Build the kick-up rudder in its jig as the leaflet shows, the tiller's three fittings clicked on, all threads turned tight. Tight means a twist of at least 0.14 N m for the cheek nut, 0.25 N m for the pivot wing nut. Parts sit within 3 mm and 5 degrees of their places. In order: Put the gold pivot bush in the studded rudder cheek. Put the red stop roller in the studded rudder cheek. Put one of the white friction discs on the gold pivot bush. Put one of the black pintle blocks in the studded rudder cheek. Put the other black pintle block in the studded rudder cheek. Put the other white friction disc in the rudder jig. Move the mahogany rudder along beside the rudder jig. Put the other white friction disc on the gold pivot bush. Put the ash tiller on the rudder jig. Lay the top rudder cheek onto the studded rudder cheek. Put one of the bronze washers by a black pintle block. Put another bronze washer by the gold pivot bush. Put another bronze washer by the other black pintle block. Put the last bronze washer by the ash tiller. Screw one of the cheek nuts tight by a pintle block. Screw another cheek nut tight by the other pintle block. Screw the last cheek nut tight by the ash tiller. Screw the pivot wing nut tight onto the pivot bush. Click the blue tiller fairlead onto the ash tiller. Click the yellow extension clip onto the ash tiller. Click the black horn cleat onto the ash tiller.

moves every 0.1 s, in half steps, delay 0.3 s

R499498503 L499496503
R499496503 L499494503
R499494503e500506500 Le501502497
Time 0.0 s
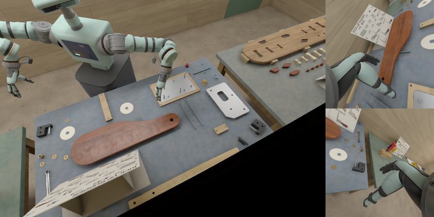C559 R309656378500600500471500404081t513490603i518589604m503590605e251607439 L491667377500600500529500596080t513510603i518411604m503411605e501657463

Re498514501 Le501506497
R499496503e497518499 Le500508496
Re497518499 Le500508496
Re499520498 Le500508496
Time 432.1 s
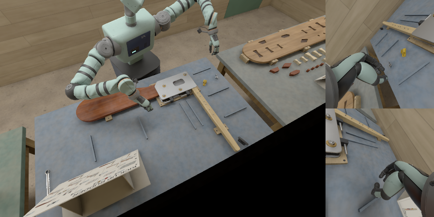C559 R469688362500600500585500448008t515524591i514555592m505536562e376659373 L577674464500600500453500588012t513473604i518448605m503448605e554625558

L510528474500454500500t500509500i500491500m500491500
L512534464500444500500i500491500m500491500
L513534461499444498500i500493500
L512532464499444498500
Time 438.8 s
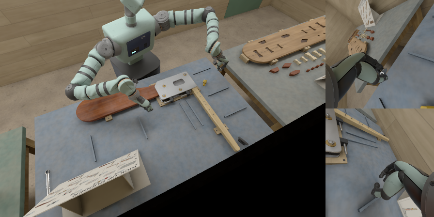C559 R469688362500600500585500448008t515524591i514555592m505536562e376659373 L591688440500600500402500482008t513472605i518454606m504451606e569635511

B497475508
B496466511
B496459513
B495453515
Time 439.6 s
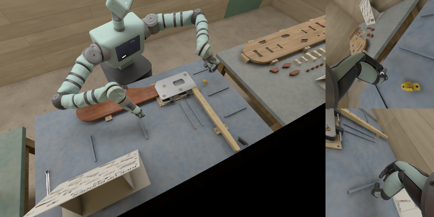C559 R455688349499600500588500453008t515524591i514555592m505536562e361659354 L572688435500600500403500476008t513473605i518453606m503451606e545635504

B494433521
B493432522
B493432522
B494434522
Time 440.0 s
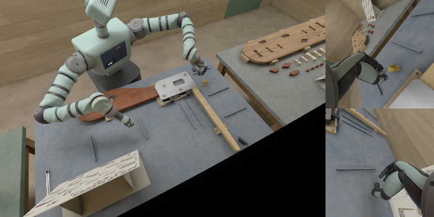C559 R439688331500600500592500460008t515524591i514555592m505536562e347659333 L549688426500600500405500469008t513473605i518453606m503451606e520635494

B494436521
B494440519
B494445518
B495451516
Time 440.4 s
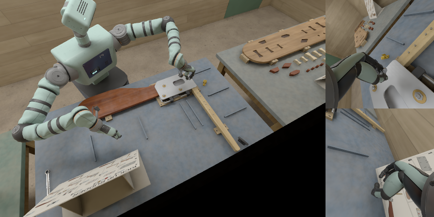C559 R427688317500600500594500465008t515524591i514555592m505536562e334659311 L531688418500600500407500463008t513473605i518453606m503451606e496635483

B496457514
B496465511
B497473509
B498481506
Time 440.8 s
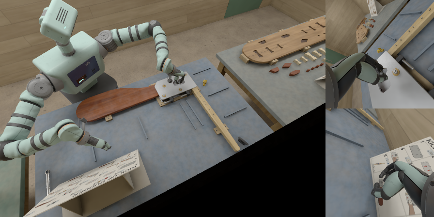C559 R417688304500600500595500470008t515524591i514555592m505536562e325659293 L516688410500600500409500459008t513473605i518453606m503451606e478636474

B499489503
hold
hold
hold
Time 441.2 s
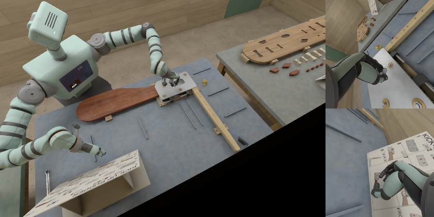C559 R414688299500600500596500472008t515524591i514555592m505536562e321659286 L511688406500600500410500457008t513473605i518453606m503451606e471636469

hold
hold
L479496512
L462496528500502500500
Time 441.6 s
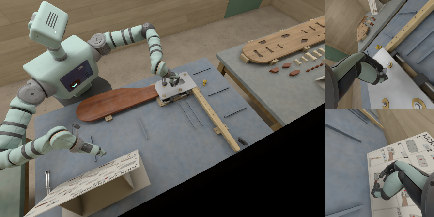C559 R414688299500600500596500472008t515524591i514555592m505536562e321658286 L511688407500600500410500457008t513473605i518453606m503451606e471635469

L449496538
L443498544500502500500t499490497i500504498m501507496
L448504539500502500500t500489496
L457510531501502502500t500488496i500505498
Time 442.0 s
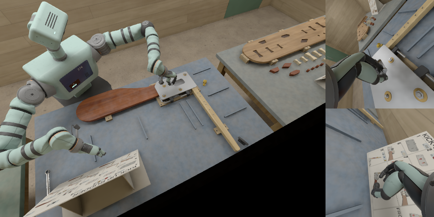C559 R414688299500600500596500472008t515524591i514555592m505536562e321658286 L504688412500600500409500458008t513473605i518453606m503451606e469634475

L473516519i499504499
L489520509
L495514504t499492498i499502499m500506497
hold
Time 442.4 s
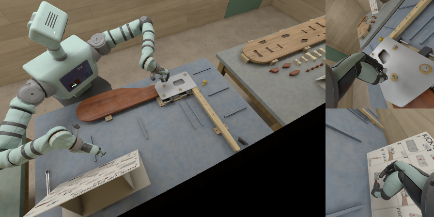C559 R414688299500600500596500472008t515524591i514555592m505536562e321659286 L495690418500600500409500459007t514472604i518454605m504451605e467633482

hold
hold
hold
L500498496
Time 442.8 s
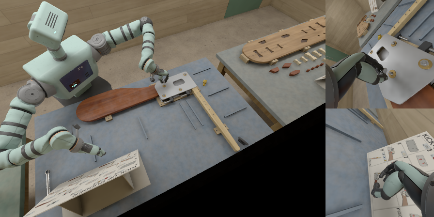C559 R414688299500600500596500472008t515524591i514555592m505536562e321659286 L495693418500600500409500459008t513473605i518453605m504451605e467633482

L502498490
L503498488
L501498488
L502498490
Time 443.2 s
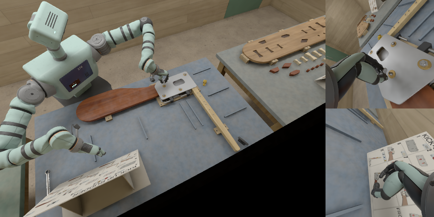C559 R414688299500600500596500472008t515524591i514555592m505536562e321659286 L495693417500600500409500459008t513473605i518453605m503451605e468634481

L501498493
L499500498
L498504501
L498506501
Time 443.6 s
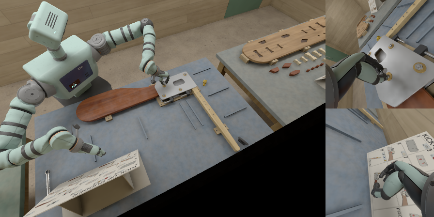C559 R414688299500600500596500472008t515524591i514555592m505536562e321659286 L496693415500600500409500459008t513473605i518453605m503451605e469634479

L498506501
L498506501
L498506501
L499506503
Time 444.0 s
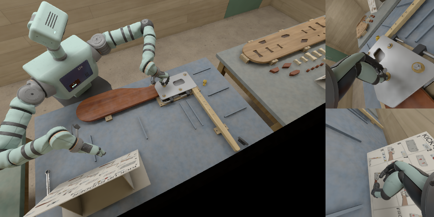C559 R414688299500600500596500472008t515524591i514555592m505536562e321659286 L496695415500600500409500459008t513473605i518453605m503451605e469635478

L499502503499504498500
L497500503499516498500
L497500503500534500500t499489497i500504499m500506498
L497500503499562503500
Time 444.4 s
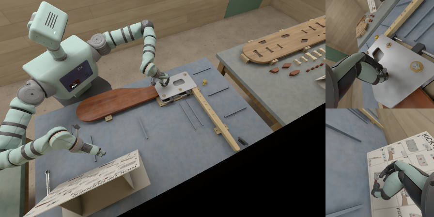C559 R414688299500600500596500472008t515524591i514555592m505536562e321659286 L496696414500600500408501462008t514473605i518453605m504451605e469636478

L497500503498586501500t498488496i500505498
L497500503500598500500t497489496
L496500502500602500500t496489496
L496500502498602501500m501506497
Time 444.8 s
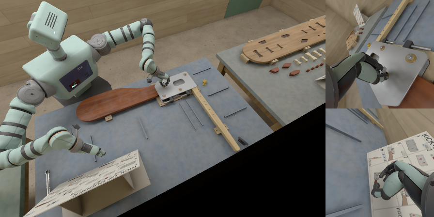C559 R414688299500600500596500472008t515524591i514555592m505536562e321659286 L496696414499600500400499503007t515472605i518453605m503452605e465637489

L497500503498602501500
L497500503497600499500
L499500503497596499500
L502500504497598499500
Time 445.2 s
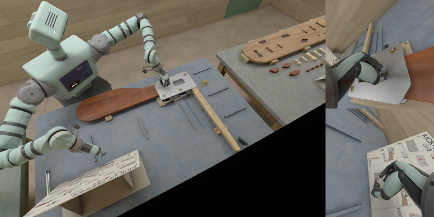C559 R414688299500600500596500472008t515524591i514555592m505536562e321659286 L495696414499600501431498572007t515471604i518453605m503451605e458635500

L501498502497596499500t495490497i499505499
L501498502498564501500
L500498500498526501500
hold
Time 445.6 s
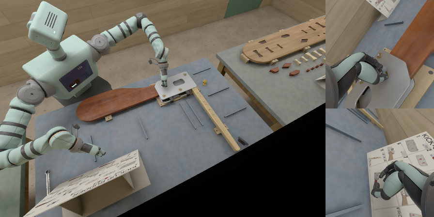C559 R414688299500600500596500472008t515524591i514555592m505536562e321659286 L494696415500600501497499600007t515472604i518453605m503452605e459638499

hold
Lt495491497i500504498m500505498
Lt498497499i500501499m500502499
Lt500501500i500499500m500499500
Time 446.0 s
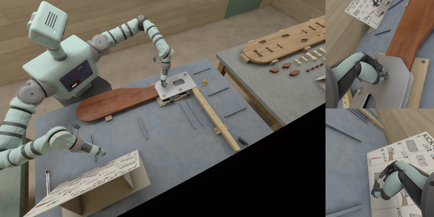C559 R414688299500600500596500472008t515524591i514555592m505536562e321659286 L494696415500600500508500600007t515472605i518453606m503452605e460639498

Lt500501500i500499500
Lt500502500i500498500m500498500
Lt499502500i500497500m500497500
L500498500t499505500i500493500m500494500
Lt498507500i500489500m500493501
Lt497506500i499492500
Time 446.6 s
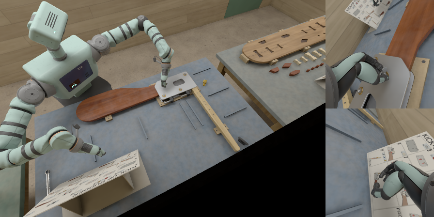C559 R414688299500600500596500472008t515524591i514555592m505536562e321659286 L495696415500600500508500600012t516475605i518451605m503450605e460640498

Lt498501499i500496500
hold
L498490501m500499500
L498482501t500499500
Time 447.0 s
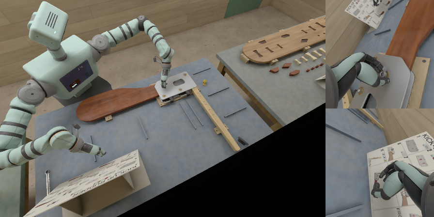C559 R414688299500600500596500472008t515524591i514555592m505536562e321659286 L495697415500600500508500600026t513481605i518441605m503443605e460640498

L499476503496496502500
L501474502491490504500
L505476502478480505500
L510478502467470509500
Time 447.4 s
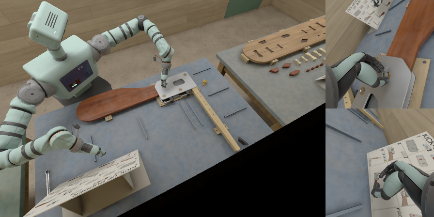C559 R414688299500600500596500472008t515524591i514555592m505536562e321659286 L495694415500600499507501600025t513479604i518441605m503442605e460639499

L514480502462464508500
L516482501463464506500
L510488502475478503500
L503496501491492500500
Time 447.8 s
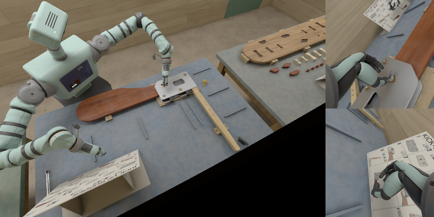C559 R414688299500600500596500472008t515524591i514555592m505536562e321659286 L497689414497597477486523596025t513479604i518442605m503442605e455637504

hold
hold
L496496502
L496496502
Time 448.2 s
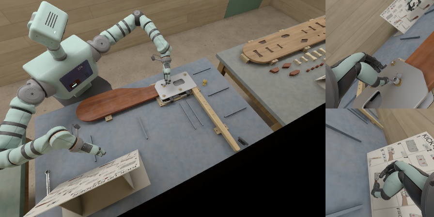C559 R414688299500600500596500472008t515524591i514555592m505536562e321659286 L499688414499594466476533591025t513479604i518442605m503442605e453636507

hold
L496496500
hold
hold
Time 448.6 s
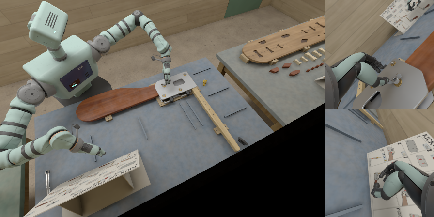C559 R414688299500600500596500472008t515524591i514555592m505536562e321659286 L499688414499594466476533591025t513479604i518442605m503442605e453636507

hold
Lt510495500i500492501m500497501
Lt531481494i501474499m500480503
Lt542465482i503453488m500453497
Lt534452469i503452480m500440485
Lt506448462i503465480m501450479
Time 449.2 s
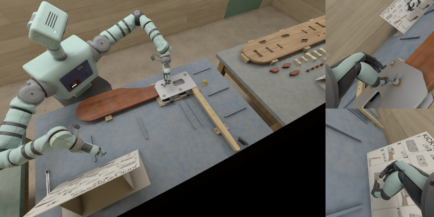C559 R414688299500600500596500472008t515524591i514555592m505536562e321659286 L499688414499594466476533591025t518477604i518438606m503441606e453636507

Lt493463471i501483488m501476485
Lt490482486
Lt494497499i498505505m500503502
Lt497510508i493530519m499532515
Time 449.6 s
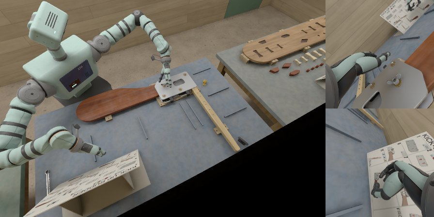C559 R414688299500600500596500472008t515524591i514555592m505536562e321659286 L499688414499594466476533591027t555420567i522384586m504376591e453636507

Lt491522511i493557522m500571505
Lt482534508i495565513m501580476
Lt473539499i499550502m502556459
Lt479528494
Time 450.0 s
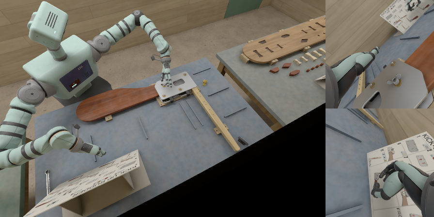C559 R414688299500600500596500472008t515524591i514555592m505536562e321659286 L499688414499594466476533591011t548419569i517398598m503393601e453636507

Li500510498m501504485
Lt494507497i500504499m500501495
L497498503i500503499
L497498512t499501499i500501500
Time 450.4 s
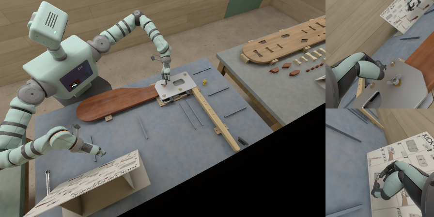C559 R414688299500600500596500472008t515524591i514555592m505536562e321659286 L499688414499594466476533591000t523458570i515456605m505463566e453636507

L496500524t498501499i500501500m500500499
L494508529
L495514527497498499500
L497518517
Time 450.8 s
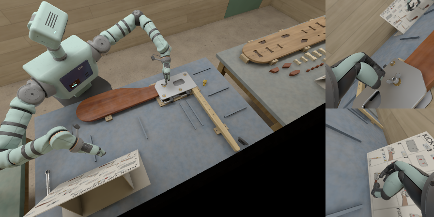C559 R414688299500600500596500472008t515524591i514555592m505536562e321659286 L498688416499594466476533591000t519462568i514459605m505464563e452635508

L499520507
L499520503
L498516501
L506506489
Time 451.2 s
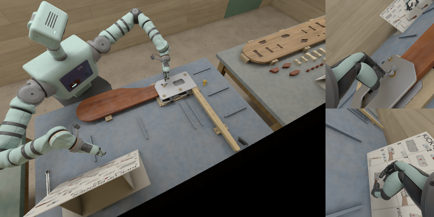C559 R414688299500600500596500472008t515524591i514555592m505536562e321659286 L498692420499594465475534591000t518462568i514460605m505464562e450635509

L514498474
L510498469
L499498470
L486496474
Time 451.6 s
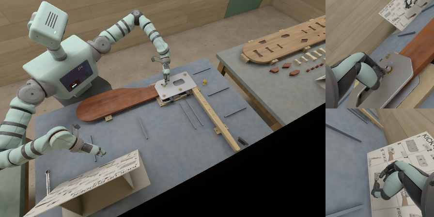C559 R414688299500600500596500472008t515524591i514555592m505536562e321659286 L500695417499594465475534591000t518463568i515462604m505464562e453638508

L474496481i499496501
L465496492
L461496502i499496501
L465496514i499496501
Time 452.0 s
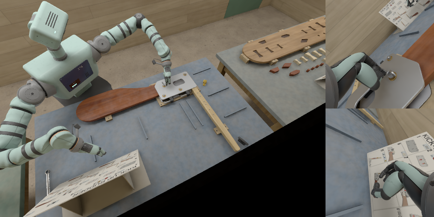C559 R414688299500600500596500472008t515524591i514555592m505536562e321659286 L498695412499594465475534591000t518463568i515462604m505464562e455639506

L469498523
L480498529
L495498533
L511498528i500499500
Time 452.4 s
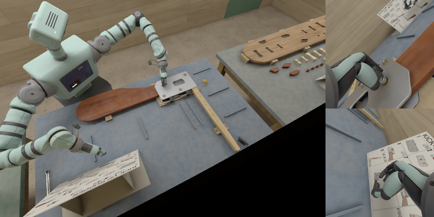C559 R414688299500600500596500472008t515524591i514555592m505536562e321659286 L492695413500594465475534591000t518463568i514458605m505464562e451636509

L523498521i500499500
L531498510i500499500
L535498499i500499500
L532498488
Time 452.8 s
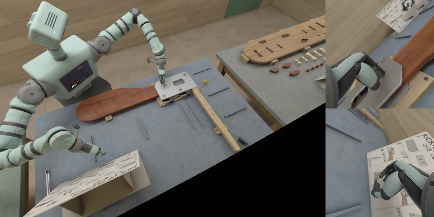C559 R414688299500600500596500472008t515524591i514555592m505536562e321659286 L492695419499594465475534591000t518463568i514459605m505464562e449634510

L526498479i499498501e521530484
L513498474i499498501e519530485
L500496471i499496501e514518487
L486496474i499494502
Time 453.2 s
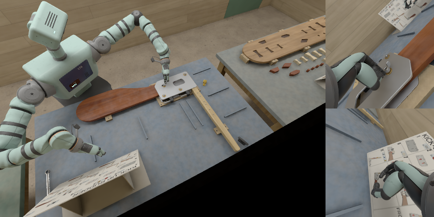C559 R414688299500600500596500472008t515524591i514555592m505536562e321659286 L499696418499594465475534591000t518463567i515463604m505464562e453639508

L475496479
L467496491
L461496502i499495501
L462496513i499496501
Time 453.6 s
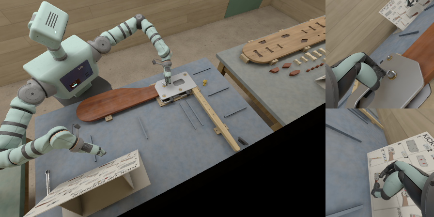C559 R414688299500600500596500472008t515524591i514555592m505536562e321659286 L498696412499594465475534591000t518463567i515461604m505464562e455641506

L468498521
L482498528
L494498531
L508498527i500501499
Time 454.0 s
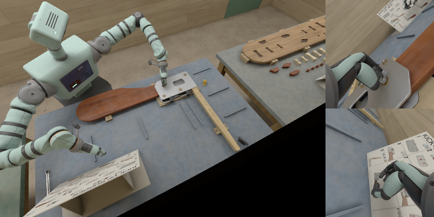C559 R414688299500600500596500472008t515524591i514555592m505536562e321659286 L492696413500594465475534591000t518463568i514457606m505464562e451637509

L521498521i500502499
L530498513i500502499
L534498502i500501499
L533498491
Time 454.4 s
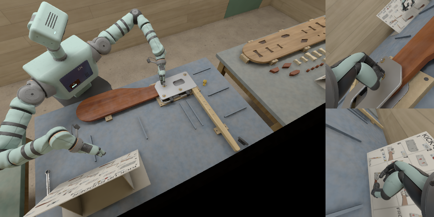C559 R414688299500600500596500472008t515524591i514555592m505536562e321659286 L492696419499594465475534591000t518463568i514456606m505464562e449636510

L527498481i500498500e520538486
L514496474i500498500
L503496472i499498500
L488496473i499497501
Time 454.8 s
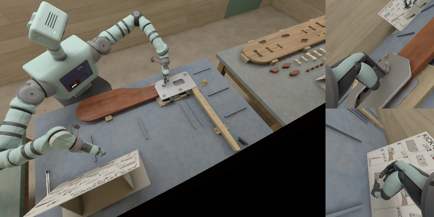C559 R414688299500600500596500472008t515524591i514555592m505536562e321659286 L499696418499594465475534591000t518463567i515463604m505464562e452641508

L477496478i499496501
L466496489i499496501
L462496500i499495501
L463496510i499495501
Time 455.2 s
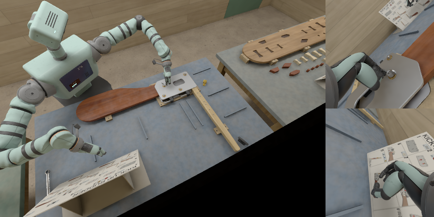C559 R414688299500600500596500472008t515524591i514555592m505536562e321659286 L499696413499594465475534591000t517463567i515463603m505464562e454643507

L467498519i499495501
L478498530i499495501
L493498532
L506498528
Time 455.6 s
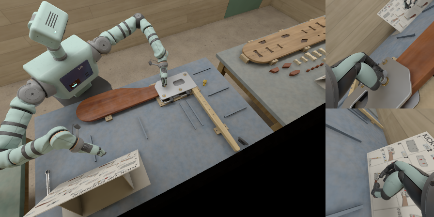C559 R414688299500600500596500472008t515524591i514555592m505536562e321658286 L493696413500594465475534591000t518463568i514459605m505464562e451639509

L520498524
L528498514e506526499
L532498503i500499500e513536494
L534498493i499498500e518536487
